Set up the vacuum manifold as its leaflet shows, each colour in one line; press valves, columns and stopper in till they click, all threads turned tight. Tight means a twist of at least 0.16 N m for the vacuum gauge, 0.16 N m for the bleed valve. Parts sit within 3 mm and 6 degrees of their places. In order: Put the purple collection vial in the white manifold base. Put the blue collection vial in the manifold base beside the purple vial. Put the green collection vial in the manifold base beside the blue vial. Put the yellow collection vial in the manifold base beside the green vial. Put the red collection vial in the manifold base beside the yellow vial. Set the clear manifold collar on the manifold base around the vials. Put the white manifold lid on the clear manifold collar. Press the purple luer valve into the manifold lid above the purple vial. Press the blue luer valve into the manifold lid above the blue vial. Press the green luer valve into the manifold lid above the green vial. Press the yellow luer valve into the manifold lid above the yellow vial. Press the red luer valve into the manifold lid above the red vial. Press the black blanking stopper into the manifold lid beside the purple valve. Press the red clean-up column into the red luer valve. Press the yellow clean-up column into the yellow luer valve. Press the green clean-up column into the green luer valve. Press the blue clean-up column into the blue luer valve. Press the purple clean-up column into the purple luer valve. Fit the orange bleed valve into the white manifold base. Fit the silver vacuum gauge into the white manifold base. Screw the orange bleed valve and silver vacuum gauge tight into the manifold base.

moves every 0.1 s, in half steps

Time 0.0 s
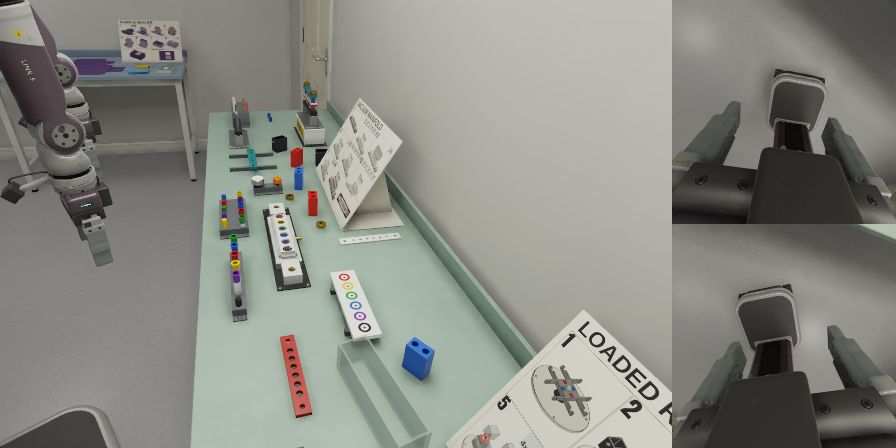C532 R390618407500600500565500424094e380492395 L356610476500600500564500424094e328491457

R499498498 L499498498
B503500498
B510501493
R500500500 B520503487
B531504480
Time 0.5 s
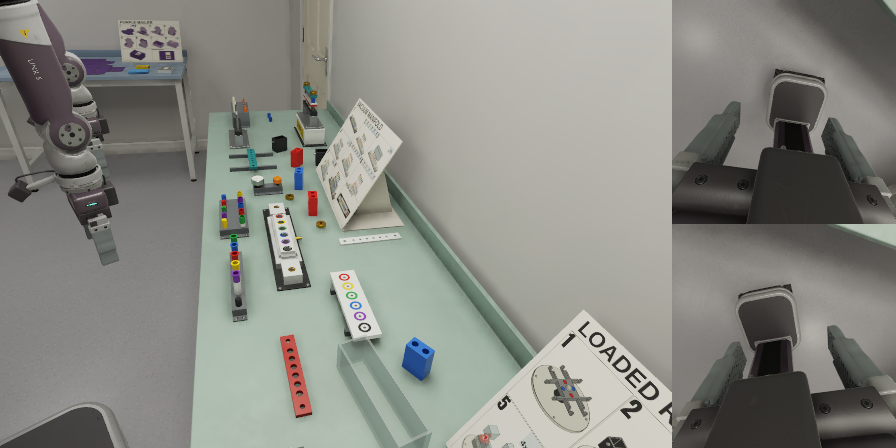C532 R394617408500600500563500422094e383492396 L362609478500600501562500422094e333491460

B540505474
B547505469
B554506465
B559506462
L500500500 B561506460
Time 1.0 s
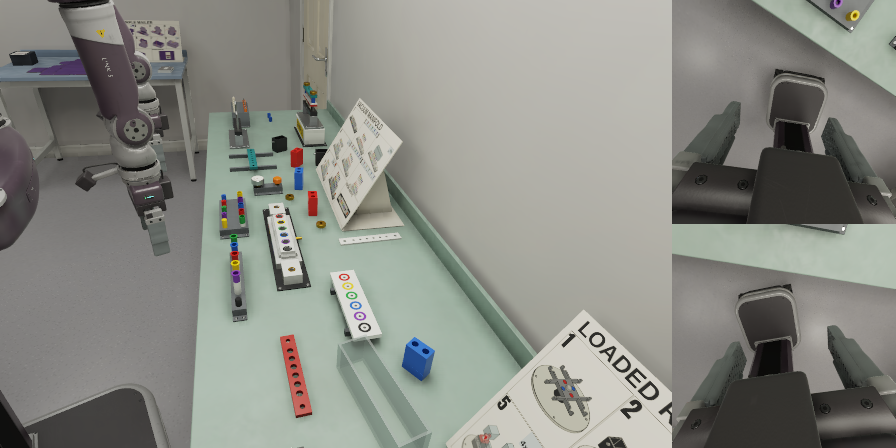C532 R417617418500600500552500415094e403492406 L394610491500600500552500414094e361491475

B562506459
B562506460
B560506461
B555506464
B549506468
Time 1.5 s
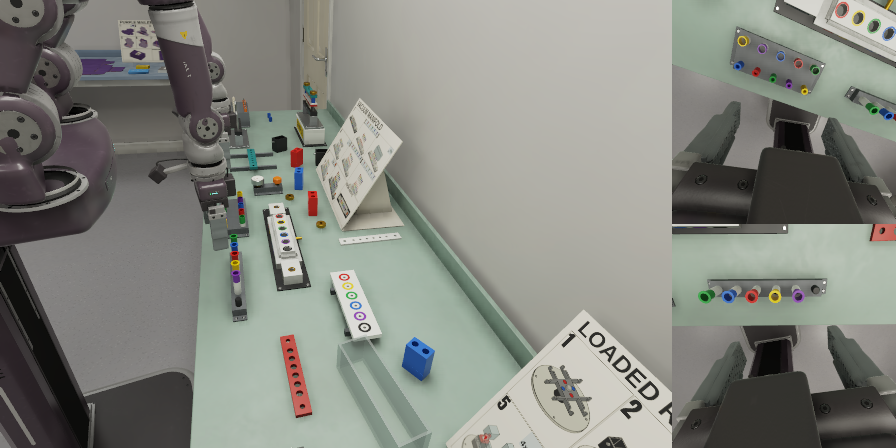C532 R445618424499600500539500408094e429492414 L433610500500600500539500408094e397491489

B542505472
B534504478
B525503484
B515502490
hold
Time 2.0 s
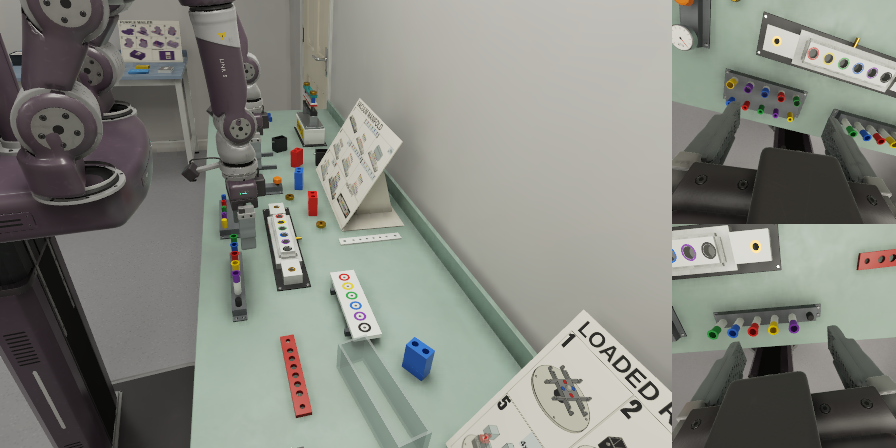C532 R457618425499600500533500406094e442492417 L450610502500600500533500405094e416491494

hold
R510500482500490500500 L492504502500512500497 B500500500
R531506466500478500497 L493514508500522500492
R547512454500470500500 L496522511500530500500
R551512448500464500496 L493522510500534500495
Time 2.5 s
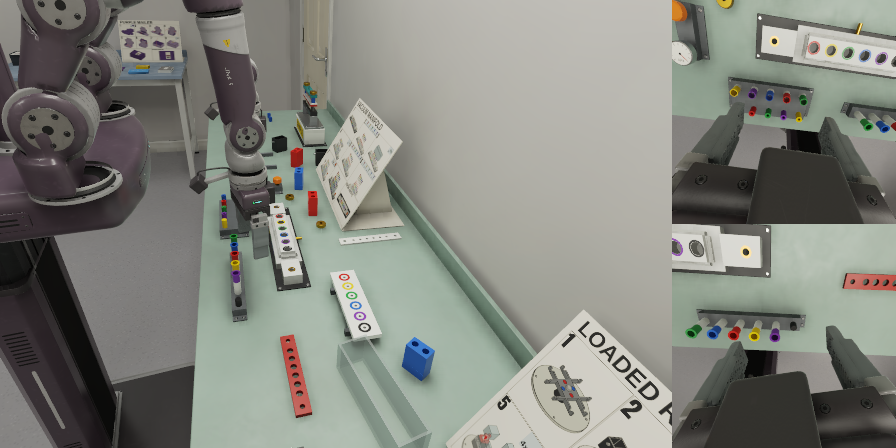C532 R464619418499600500549501413088e447494412 L448614503500600500515500401081e418493496

R548510445499464498500 L487522510500536500500
R545508444499464498500 L484522509500536500496
R545508444499464498500 L484520509502536499500
R549510443499462498497 L487522510501536497495
R549510444497462499500 L488524512500536500500
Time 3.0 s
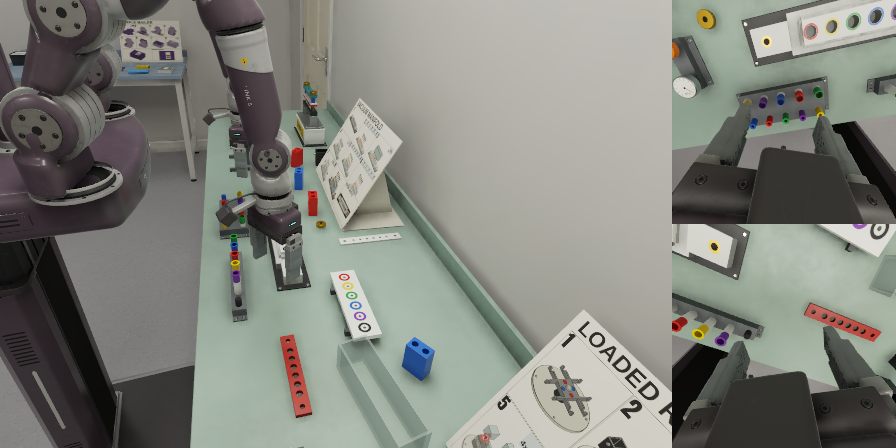C532 R477622403499600501576501435085e455498401 L445620506500600500481500402072e421497499

R549510444497464499500 L490522511500536500495
R549510444499464498500 L490520511500536500500
R548508445499464498496 L485522511500536500496
R548508445497464499500 L485522511500536500500
R548510445497464499500 L487522510500536500495
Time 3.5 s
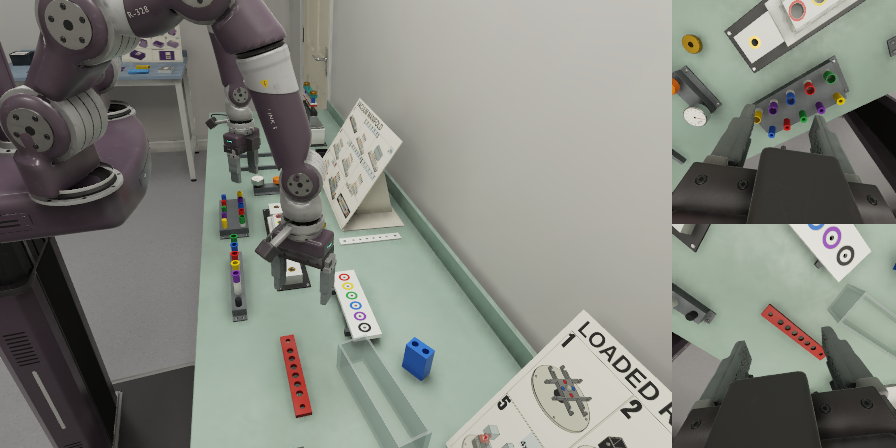C532 R491625389499600500593501463081e461504391 L442627509500600500449499414058e423501502

R548510445499462498500 L487522510502536499500
R548508445499464498497 L487522510502536499496
R548508445499464498500 L487522510499536498500
R548510445499464498500 L488522512500536500495
R548510445499464498500 L488522512500536500500
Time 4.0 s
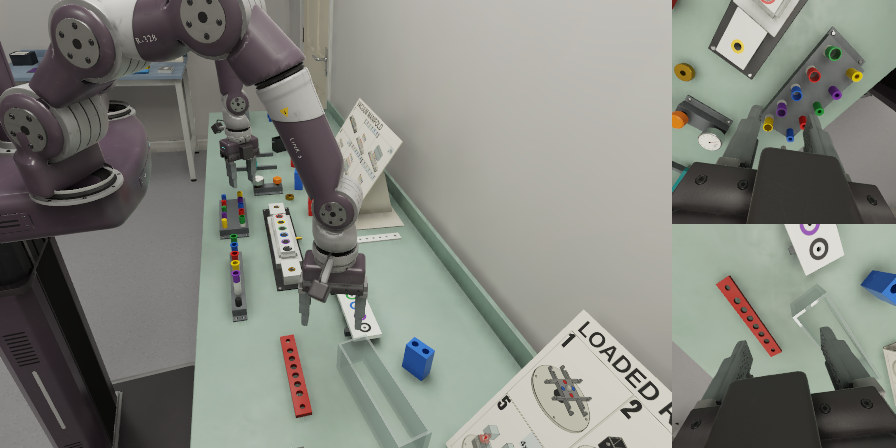C532 R504629375499600501600501497078e466512382 L439633512500600500422500437049e425507506

R548508445497464499496 L487522510500536500495
R548508445497464499500 L488522512500536500500
R548510445499464498500 L486522513500536500496
R547510448499464498500e510528482 L488522512499534498500e497522512
R544510451499466498500e515546475 L489522509499532498500
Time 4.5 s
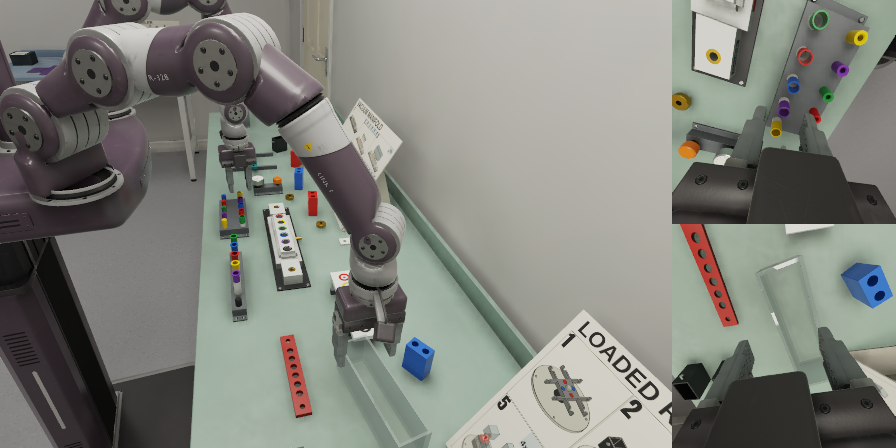C532 R518632360500600500595500531074e471523373 L436640515500600500406500466040e427513510

R533512461500474500500e507528486 L491520509499526498500e493522508
R521512475499482498497e507518492 L492518506500518500500e493522503
R512506488 L495510504e495514502
R503502497500498500500 L496504502499502498497e498506501
L498498501499502498497e498500501
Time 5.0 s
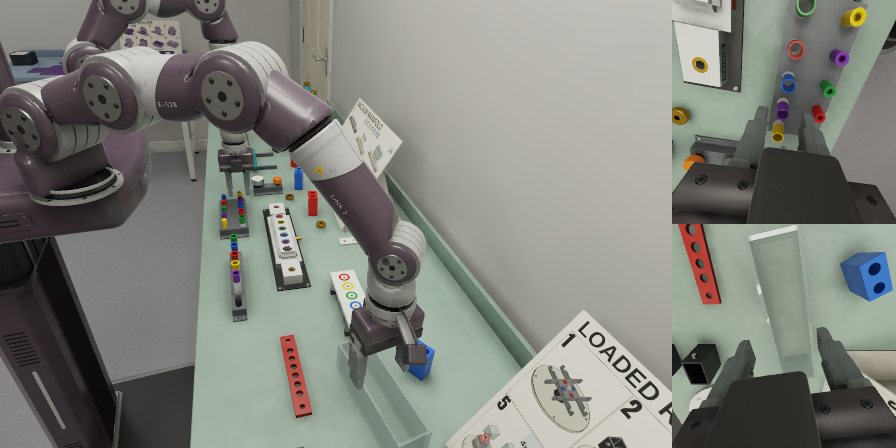C532 R522634355499600501591500541071e473530370 L435643516500600500403500477037e426517511

L498498501
Re495506504 Le502502499
hold
hold
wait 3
R496496502 L496498502
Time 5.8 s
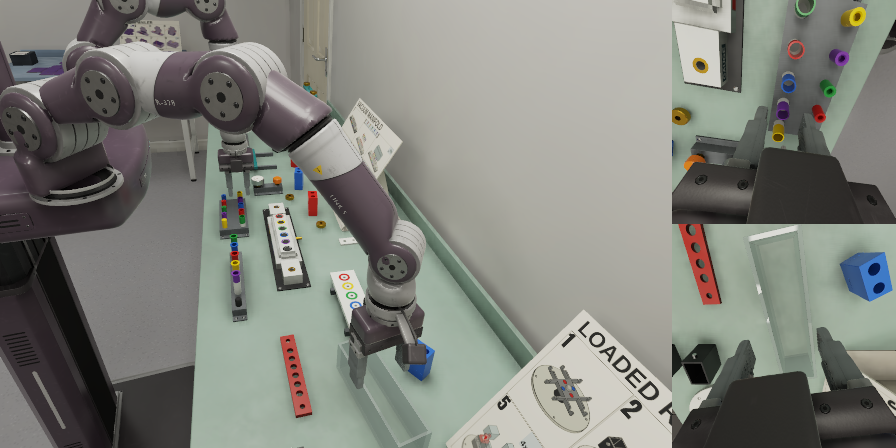C532 R522634355500600500591500541071e473530370 L435643516500600500403500478037e426517511

hold
R496496502 L496498502
hold
hold
L498516501
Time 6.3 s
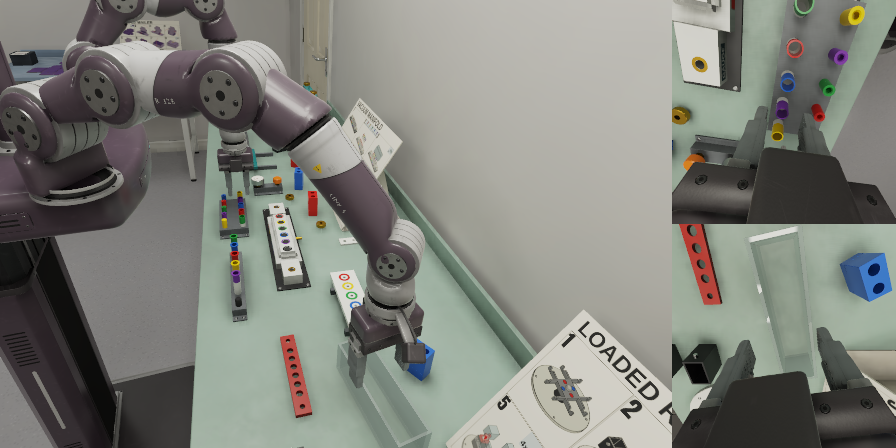C532 R522634356500600500591500541071e473529370 L435643516500600500403500478037e425516511

L501532502498498501500
L501536502
L501530502
L498516501
hold
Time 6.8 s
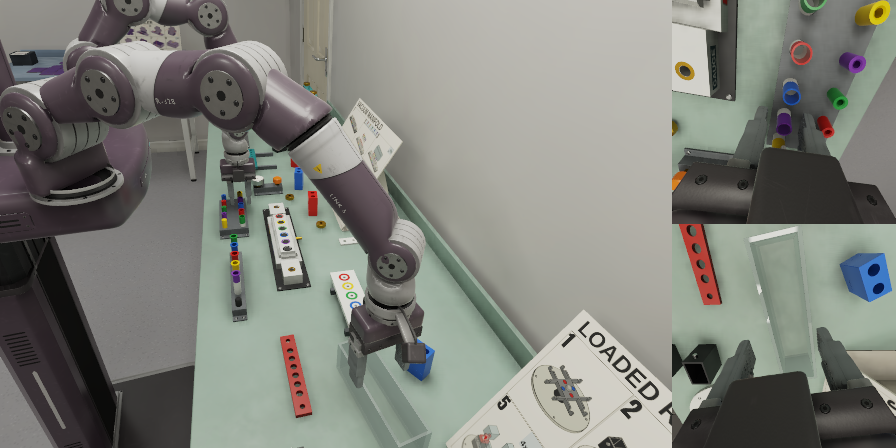C532 R522634356500600500591500541071e473529370 L436651516499600499403499477037e426524512

hold
L497498499502500499475
hold
L498500501500500500500
hold
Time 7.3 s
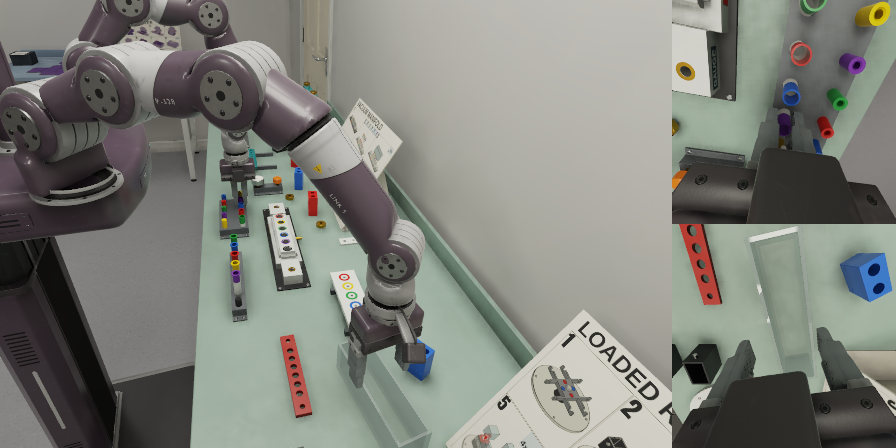C532 R522634356500600500591500541071e473530370 L436651516500600500403500477015e427524512

L496494502
L498468501500500500496
L499442498
L510428484
L522430466
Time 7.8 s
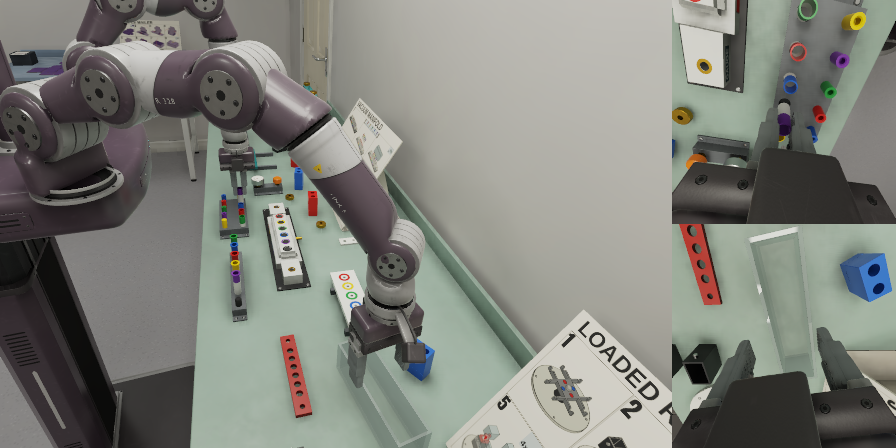C532 R522634356500600500591500541071e473529370 L437640515500600500403500477015e425514509

L539456445
L553486428
L559500418
L561504417
L559504418
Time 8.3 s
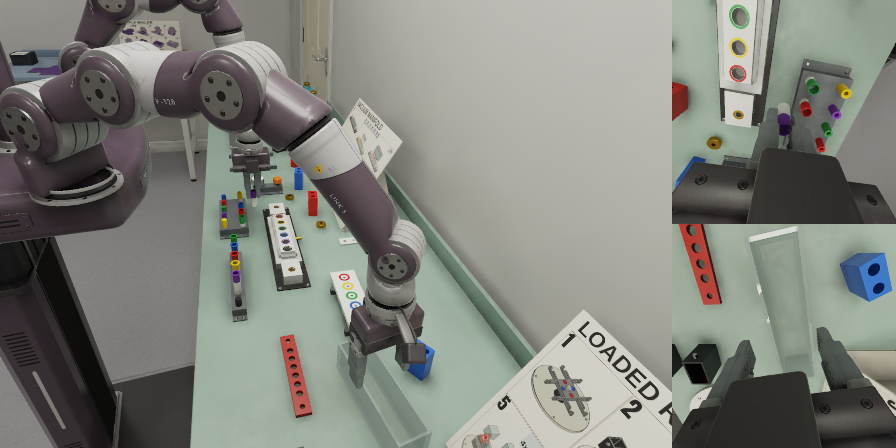C532 R522634356500600500591500541071e473530370 L451635496499600501403499477015e430511492

L557504417
R496496502 L557504417
L557506419
L557506419
L554506425
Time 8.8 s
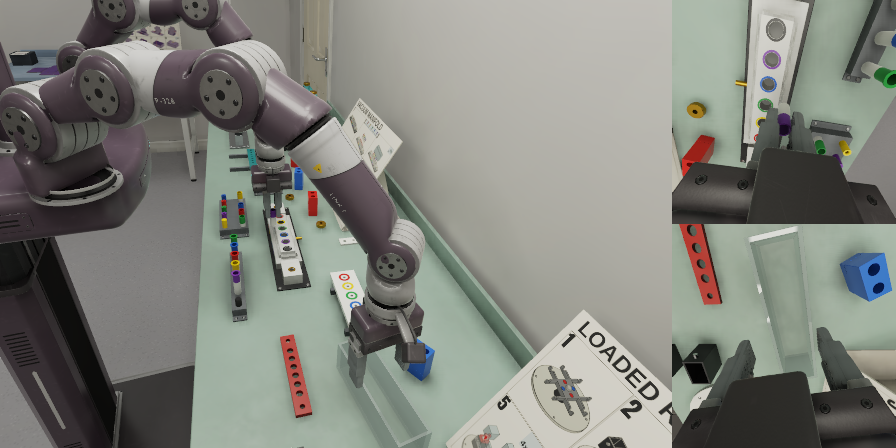C532 R522634356500600500591500541071e473529370 L467637474499600501403499477015e435517477

L541508441
L526510462
L511508482
L502502495
hold
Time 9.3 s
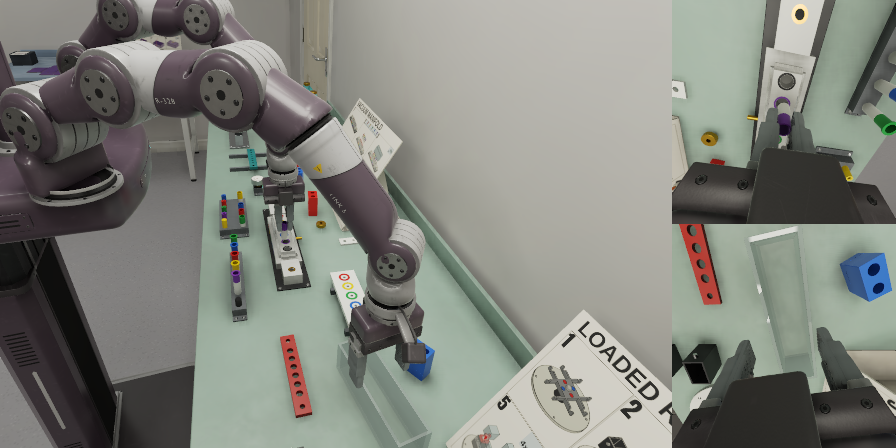C532 R522634356500600500591500541071e473529370 L474639465500600500403500477015e438522471

hold
L499502503
L499506503
L499508503
L501510502
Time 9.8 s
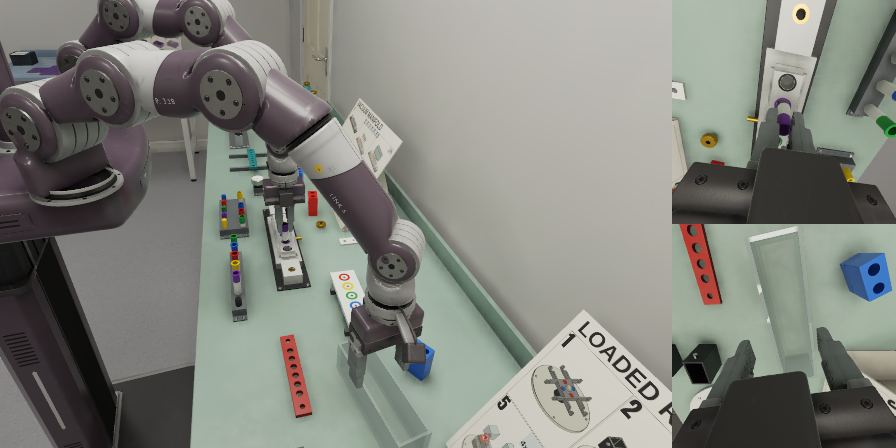C532 R522634356500600500591500541071e473529370 L474640465500600500403500477015e438523471

L501514502
L499520503
L496522502
L496520502
L498510501
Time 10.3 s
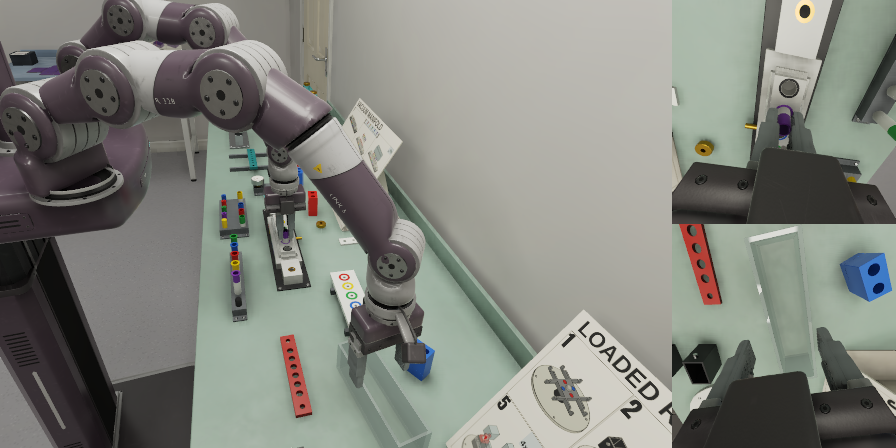C532 R522634356500600500591500541071e473529370 L474646465499600500403500477015e440528471

hold
hold
L498500501499500498523
hold
hold
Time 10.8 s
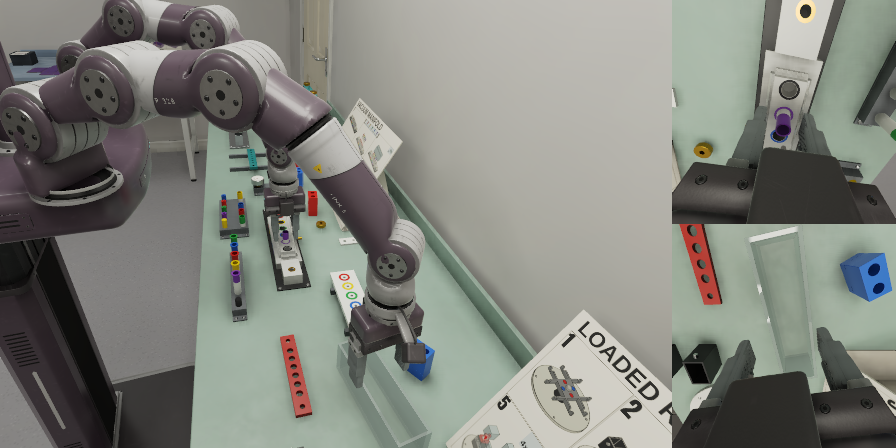C532 R522634356500600500591500541071e473529370 L474647465500600500403500477038e440528471

hold
L496492502
L496468502
L493448508
L471454533
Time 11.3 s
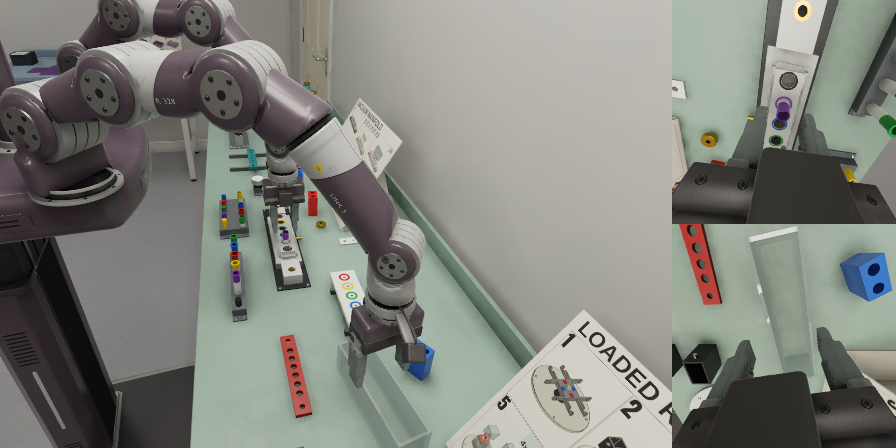C532 R522634355499600501591500541071e473529370 L473639467501600500403501477038e438523472

L448476559
L436494571
L435504574
L433508575
L433510575
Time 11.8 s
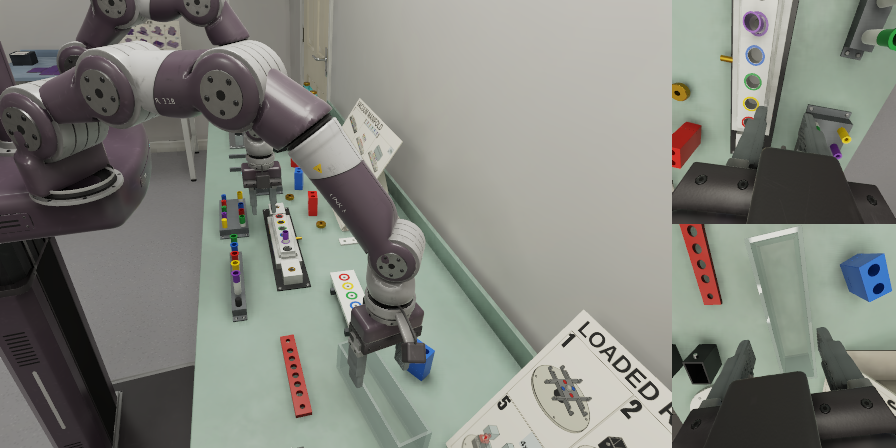C532 R522634356499600501591500541071e473529370 L457639486501600499403500477038e433516484

L434510576
L436508576
L435508574
L439512568
L452514553
